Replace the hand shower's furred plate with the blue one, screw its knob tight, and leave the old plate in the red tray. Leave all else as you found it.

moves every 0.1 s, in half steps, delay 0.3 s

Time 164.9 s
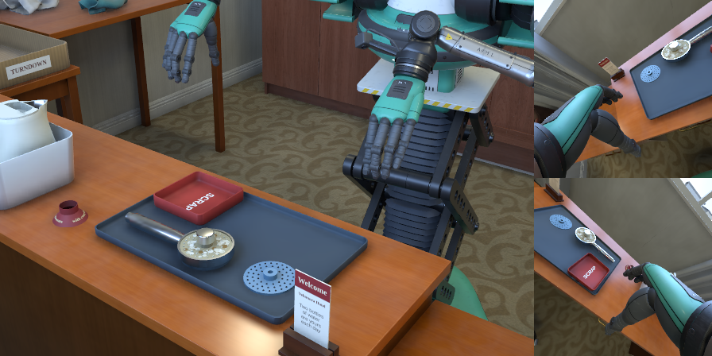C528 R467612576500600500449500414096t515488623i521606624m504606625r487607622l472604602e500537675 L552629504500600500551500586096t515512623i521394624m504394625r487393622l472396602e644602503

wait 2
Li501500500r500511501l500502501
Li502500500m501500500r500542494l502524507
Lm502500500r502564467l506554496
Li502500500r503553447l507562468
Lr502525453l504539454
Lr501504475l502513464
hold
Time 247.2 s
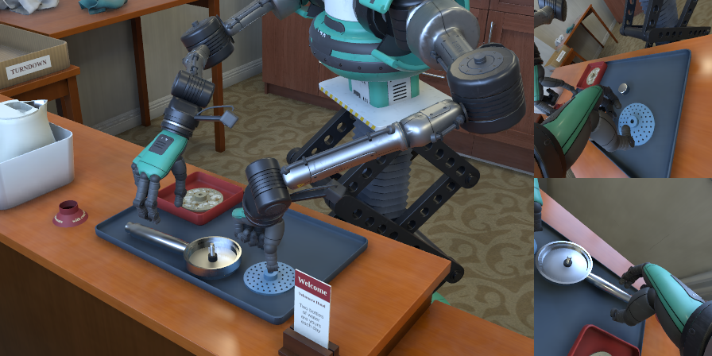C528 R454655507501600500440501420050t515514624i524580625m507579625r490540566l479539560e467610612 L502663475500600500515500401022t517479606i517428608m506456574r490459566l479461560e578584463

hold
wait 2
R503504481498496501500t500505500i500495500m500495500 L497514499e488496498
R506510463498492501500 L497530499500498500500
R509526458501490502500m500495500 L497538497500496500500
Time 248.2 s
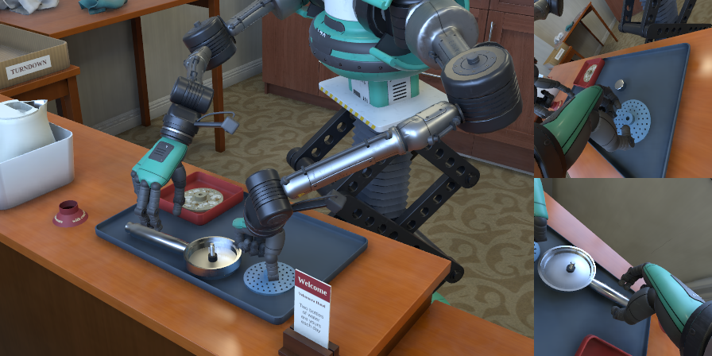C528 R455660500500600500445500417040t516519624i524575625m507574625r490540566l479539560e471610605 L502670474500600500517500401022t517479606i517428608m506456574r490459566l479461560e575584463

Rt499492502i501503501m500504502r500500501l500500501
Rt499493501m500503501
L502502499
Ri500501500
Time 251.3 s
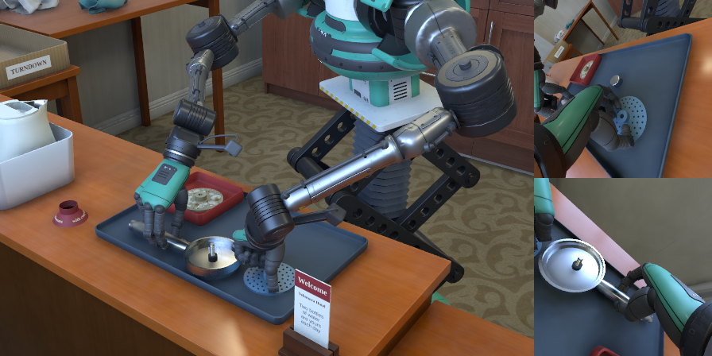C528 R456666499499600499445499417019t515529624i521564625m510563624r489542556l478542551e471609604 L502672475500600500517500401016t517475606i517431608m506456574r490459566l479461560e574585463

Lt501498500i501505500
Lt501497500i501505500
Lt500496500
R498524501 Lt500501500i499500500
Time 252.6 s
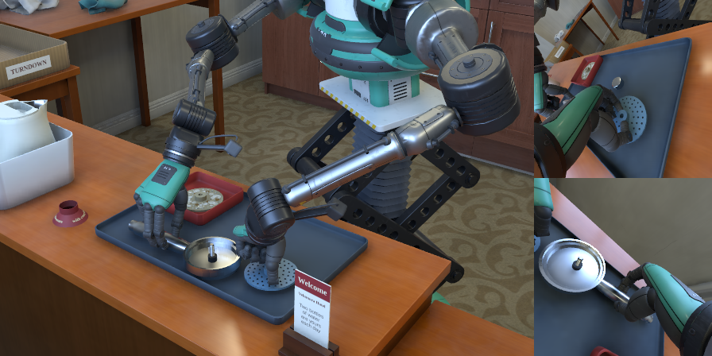C528 R456666499499600499445499417019t515529624i521564625m510563624r489542556l478542551e471609604 L502667475500600500517500402009t517470606i518437608m506456570r490460562l479460556e576584463

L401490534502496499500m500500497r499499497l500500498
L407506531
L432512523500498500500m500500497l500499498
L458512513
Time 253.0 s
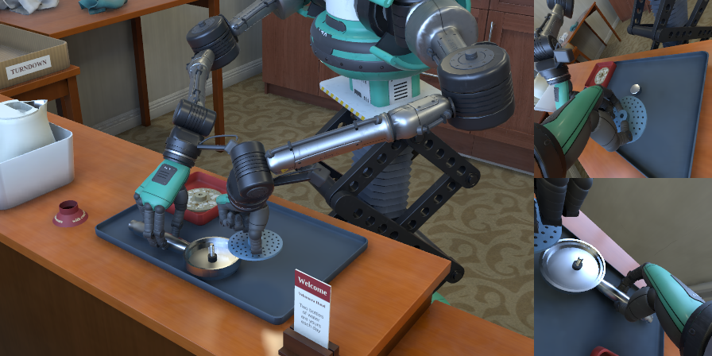C528 R455666499499600499445499417019t515529624i521564625m510563624r489542556l478542551e471609604 L488656480500600500519500402009t517470607i518438608m506456566r490459558l479460553e567584462

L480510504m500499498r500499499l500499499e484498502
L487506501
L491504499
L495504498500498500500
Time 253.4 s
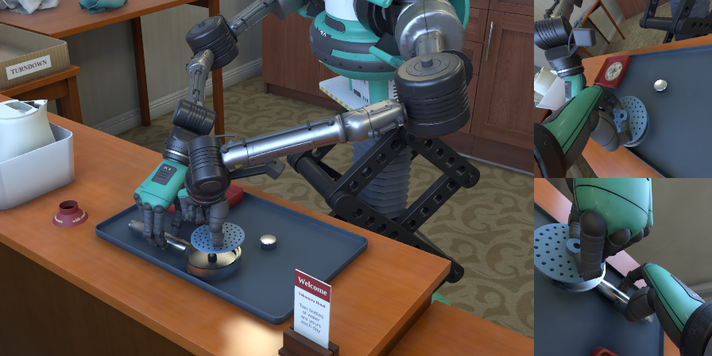C528 R455666499499600499445499417019t515529624i521564625m510563624r489542556l478542551e471609604 L479658484500600500519500402009t517470607i518438608m506456563r490459557l478459551e557586463

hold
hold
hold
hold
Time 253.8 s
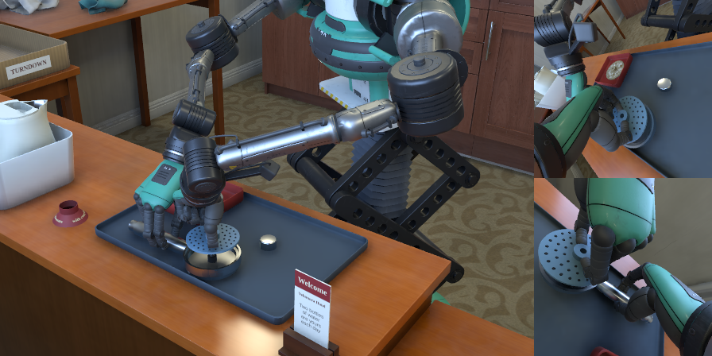C528 R455666499499600499445499417019t515529624i521564625m510563624r489542556l478542551e471609604 L477659484500600500520500402009t517470607i518438608m506455563r490458556l478459551e557586464

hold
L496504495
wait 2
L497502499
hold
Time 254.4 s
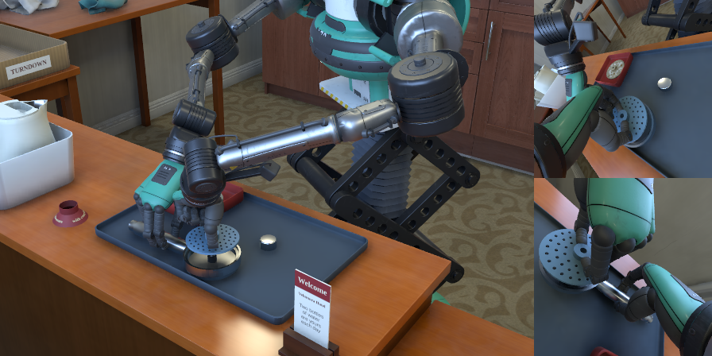C528 R455666499499600499445499417019t515529624i521564625m510563624r489542556l478542551e471609604 L477659484500600500520500402009t517470607i518438608m506455563r490458556l478459551e556586464

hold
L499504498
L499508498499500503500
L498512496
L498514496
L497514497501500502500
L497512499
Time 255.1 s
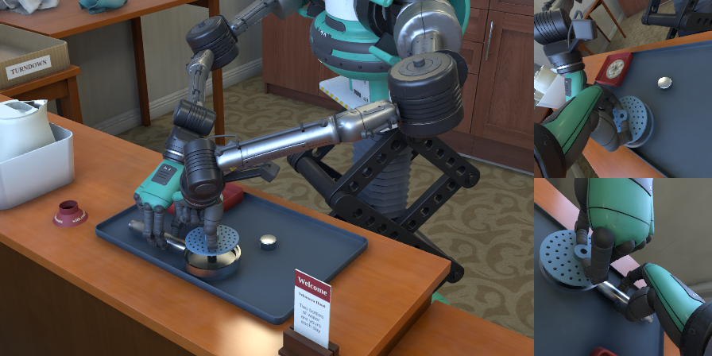C528 R455666499499600499445499417019t515529624i521564625m510563624r489542556l478542551e471609604 L477660484499600499520500402009t517470607i518438608m506455563r490458556l478459551e557586464

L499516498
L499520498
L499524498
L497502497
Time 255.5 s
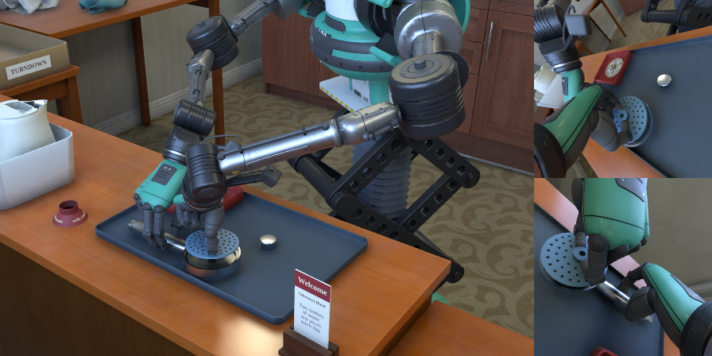C528 R455666499499600499445499417019t515529624i521564625m510563624r489542556l478542551e471609604 L477661484497600500520500402009t518470606i518437608m506455563r490458556l478459551e557586464

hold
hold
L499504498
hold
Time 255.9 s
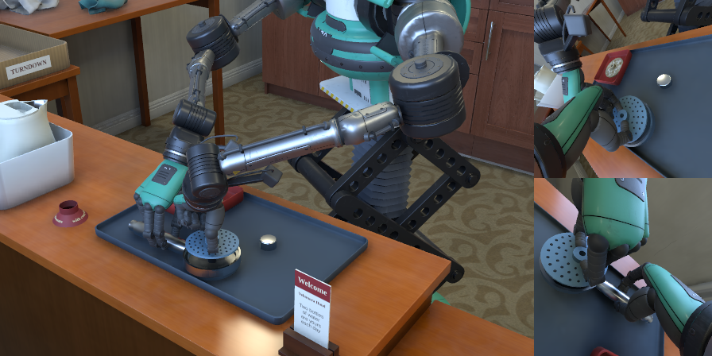C528 R455666499499600499445499417019t515529624i521564625m510563624r489542556l478542551e471609604 L477661483498600499520500402009t518470607i518438608m506455563r490458556l478459551e557587464

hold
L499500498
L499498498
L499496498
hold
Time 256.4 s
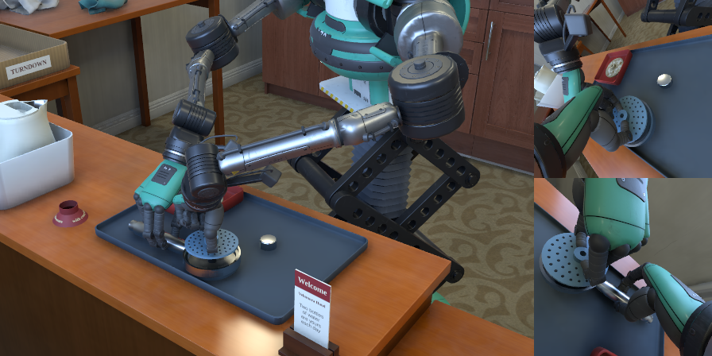C528 R455666499499600499445499417019t515529624i521564625m510563624r489542556l478542551e471609604 L477661484498600499520500402009t518470607i518438608m506455563r490458556l478459551e557587464

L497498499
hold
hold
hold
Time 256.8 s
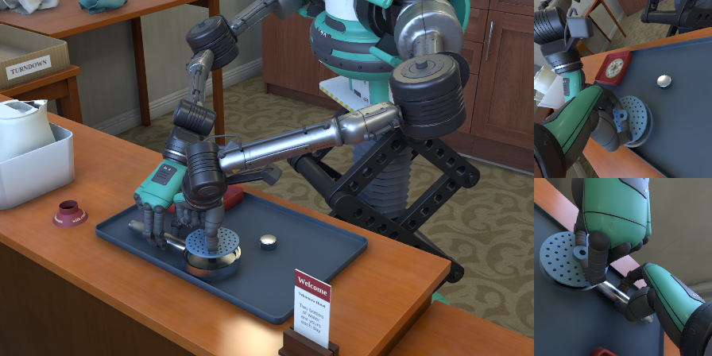C528 R455666499499600499445499417019t515529624i521564625m510563624r489542556l478542551e471609604 L477660484498600500520500402009t518470607i518438608m506455563r490458556l478459551e557586464

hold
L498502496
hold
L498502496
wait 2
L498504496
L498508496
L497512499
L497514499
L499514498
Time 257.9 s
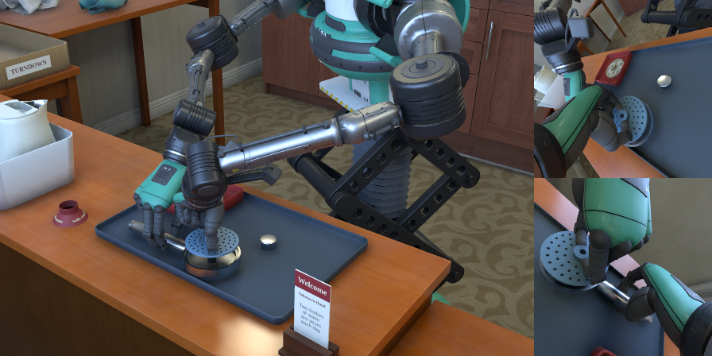C528 R455666499499600499445499417019t515529624i521564625m510563624r489542556l478542551e471609604 L477660483498600500520500402009t518470607i518438608m506455563r490458556l478459551e557586464

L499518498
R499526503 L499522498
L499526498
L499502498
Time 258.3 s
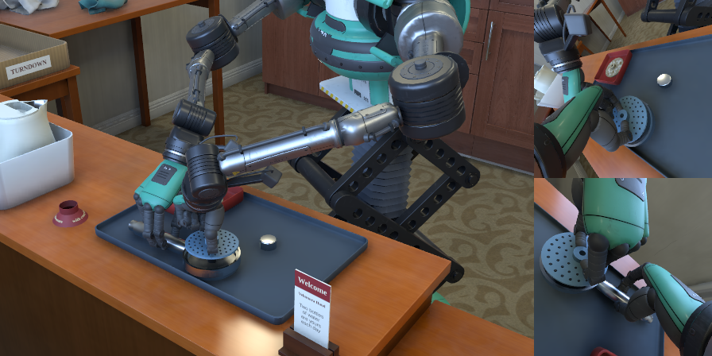C528 R455666499499600499445499417019t515529624i521564625m510563624r489542556l478542551e471609604 L477661483497600500520500402009t518470606i518437608m506455563r490458556l478459551e557587464

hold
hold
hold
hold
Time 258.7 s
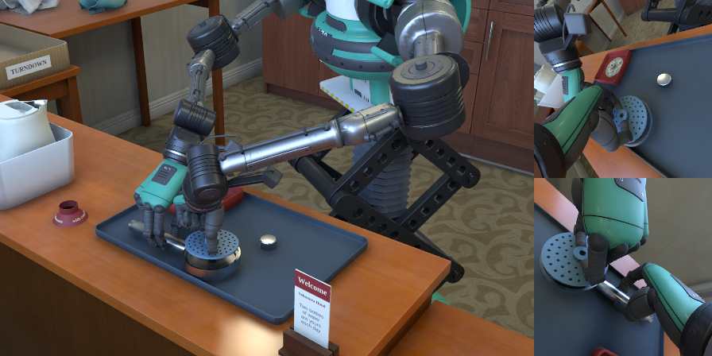C528 R455666499499600499445499417019t515529624i521564625m510563624r489542556l478542551e471609604 L477661483498600499520500402009t518470607i518438608m506455563r490458556l478459551e557587464

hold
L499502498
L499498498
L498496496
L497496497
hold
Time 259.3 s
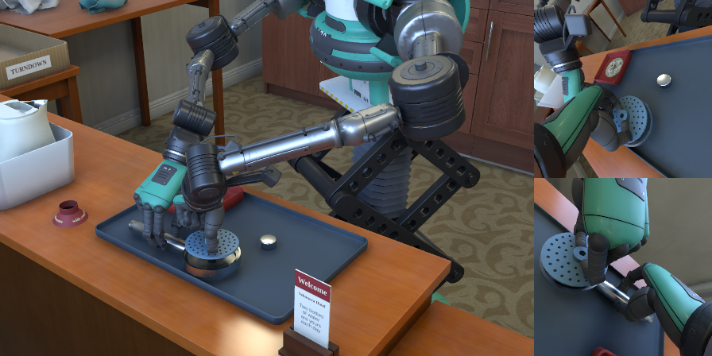C528 R455666499499600499445499417019t515529624i521564625m510563624r489542556l478542551e471609604 L477661483498600499520500402009t518470607i518438608m506455563r490458556l478459551e557587464

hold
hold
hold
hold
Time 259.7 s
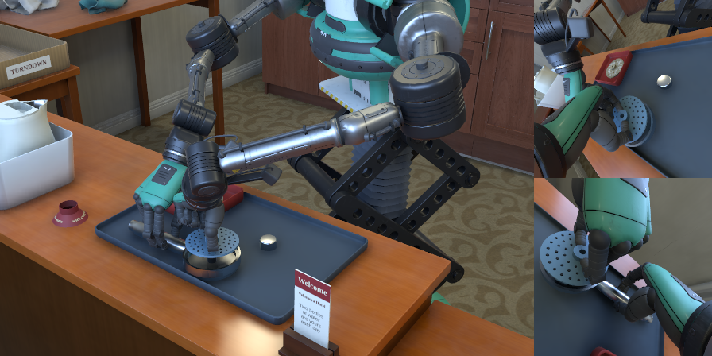C528 R455666499499600499445499417019t515529624i521564625m510563624r489542556l478542551e471609604 L477660483498600500520500402009t518470607i518438608m506455563r490458556l478459551e557587464

L497502499501500497500
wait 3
L499504498
L499508498
L499510498
hold
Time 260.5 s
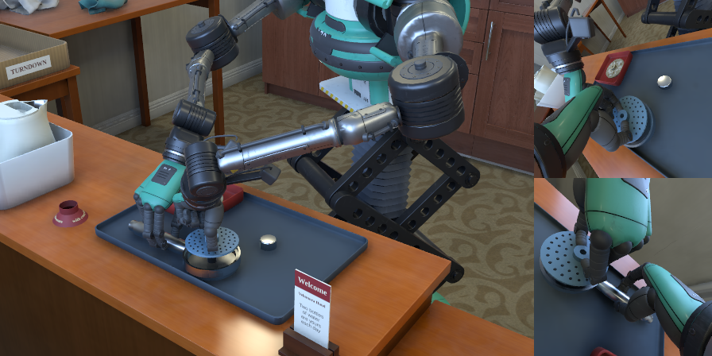C528 R455666499499600499445499417019t515529624i521564625m510563624r489542556l478542551e471609604 L477660483499600500520500402009t518470607i518438608m506455563r490458556l478459551e557587464

L497502499
hold
L497502497
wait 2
L499502498
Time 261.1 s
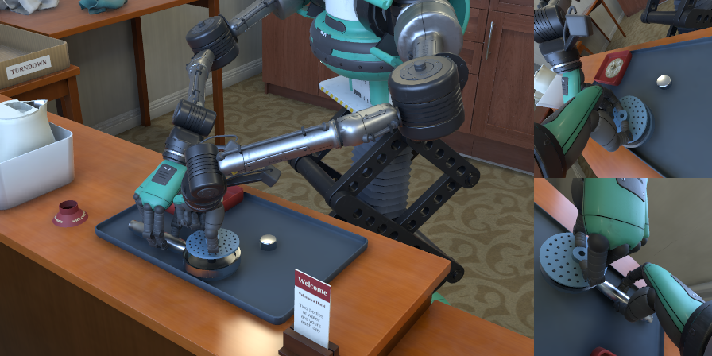C528 R455666499499600499445499417019t515529624i521564625m510563624r489542556l478542551e471609604 L477661483499600500520500402009t518470607i518438608m506455563r490458556l478459551e557587464

hold
L499504498
L497508497
L497510497
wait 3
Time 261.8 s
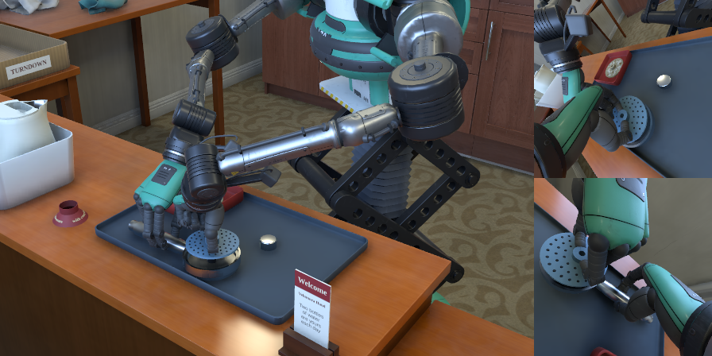C528 R455666499499600499445499417019t515529624i521564625m510563624r489542556l478542551e471609604 L477661483498600500520500402009t518470607i518438608m506455563r490458556l478459551e557587464

L499506498
hold
L498506496
L496502495
L496504495
L497502497
L498502501
hold
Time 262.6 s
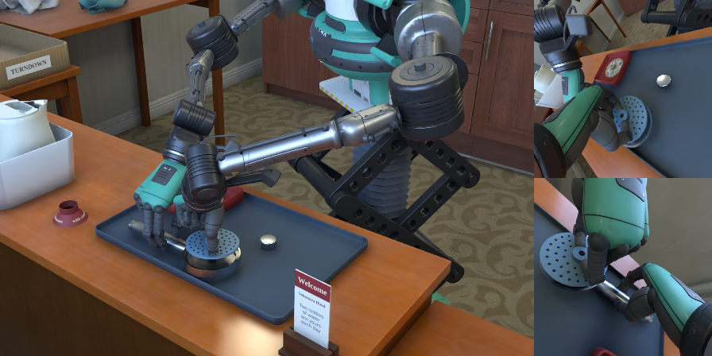C528 R455666499499600499445499417019t515529624i521564625m510563624r489542556l478542551e471609604 L477661483499600500520500402009t518470607i518438608m506455563r490458556l478459551e557587464

L497506499
L497508499
L497510499
hold
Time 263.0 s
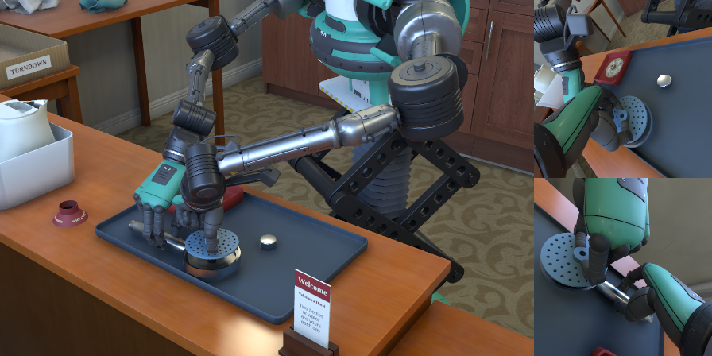C528 R455666499499600499445499417019t515529624i521564625m510563624r489542556l478542551e471609604 L477661484499600500520500402009t518470607i518438608m506455563r490458556l478459551e557587464

L497508497
L500506500
hold
L500504500
L502502499
L501504497
L500502496
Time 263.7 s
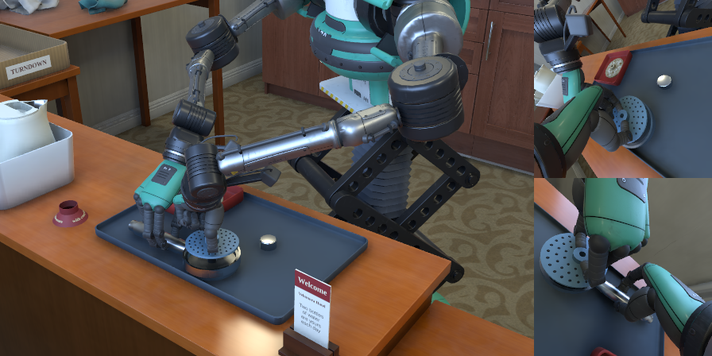C528 R455666499499600499445499417019t515529624i521564625m510563624r489542556l478542551e471609604 L477661484499600500520500402009t518470607i518438608m506455563r490458556l478459551e557587464

L500502494
L499504492
L498506494
L497508497
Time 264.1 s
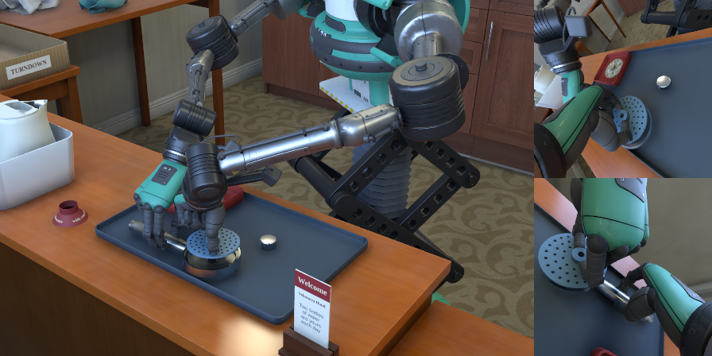C528 R455666499499600499445499417019t515529624i521564625m510563624r489542556l478542551e471609604 L478661484499600500520500402009t518470607i518438608m506455563r490458556l478459551e557587464

hold
L497508499
hold
L497504497
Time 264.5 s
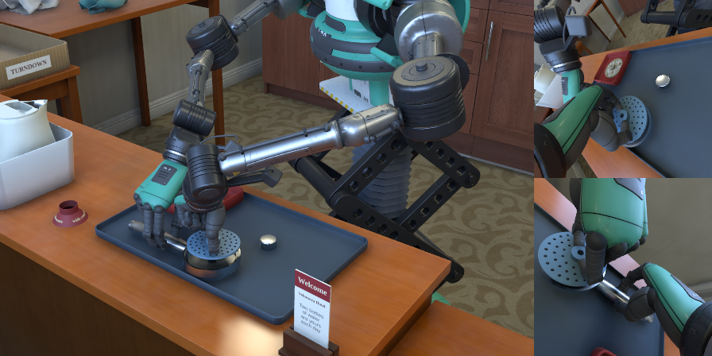C528 R455666499499600499445499417019t515529624i521564625m510563624r489542556l478542551e471609604 L478661483498600500520500402009t518470607i518438608m506455563r490458556l478459551e557587464

hold
L494504496
L494502496
L494504496
L495502498
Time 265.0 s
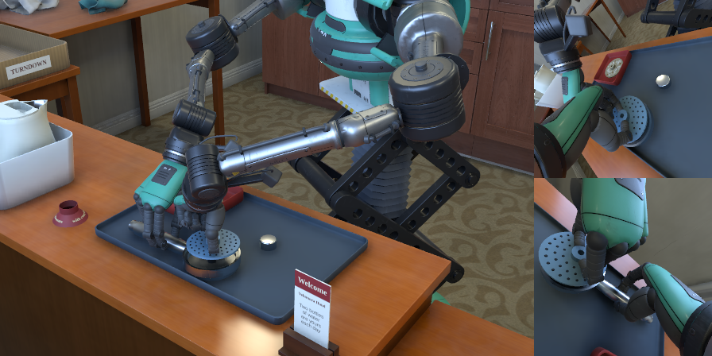C528 R455666499499600499445499417019t515529624i521564625m510563624r489542556l478542551e471609604 L477661483499600500520500402009t518470607i518438608m506455563r490458556l478459551e557587464

L496500500
L497502499
L499506498
L498510496
